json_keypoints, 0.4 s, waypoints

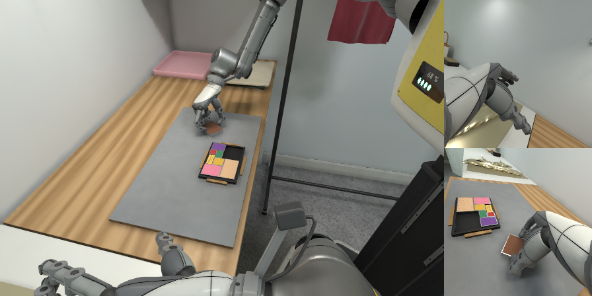R 449 -442 28, -16 29 -94, 89 46 0, 29, tips 14 19 123, 17 81 123, 7 47 75, -11 44 67. L 603 120 277, 58 -72 -39, -81 -48 -34, 104, tips 9 10 133, 25 -112 135, 7 -113 135, -11 -113 131. Base. Camera 496 270 555, -8 -75 -66, -99 12 -1
{"right": {"points": [468.0, -476.4, 141.7, 427.8, -453.0, 28.4, 470.8, -430.5, 28.2], "thumb": [14.4, 19.2, 123.3], "index": [16.7, 80.6, 123.4], "middle": [7.1, 47.5, 75.0], "ring": [-10.8, 43.8, 66.7]}, "left": {"points": [533.2, 205.5, 323.2, 552.8, 90.1, 256.0, 653.2, 149.2, 297.7], "thumb": [8.8, 9.9, 133.1], "index": [24.9, -112.5, 134.8], "middle": [6.5, -112.5, 135.3], "ring": [-11.4, -113.2, 131.3]}, "base": [0.0, 0.0, 0.000]}

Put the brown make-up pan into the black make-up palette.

{"right": {"points": [457.3, -459.8, 165.1, 427.9, -427.9, 52.0, 459.8, -417.1, 51.7], "thumb": [14.4, 26.2, 121.3], "index": [17.5, 73.8, 121.5], "middle": [7.1, 47.5, 70.8], "ring": [-10.8, 44.8, 62.6]}, "left": {"points": [533.6, 206.2, 322.8, 553.4, 90.7, 255.7, 653.7, 149.8, 297.5]}, "base": [0.0, 0.3, 0.000]}
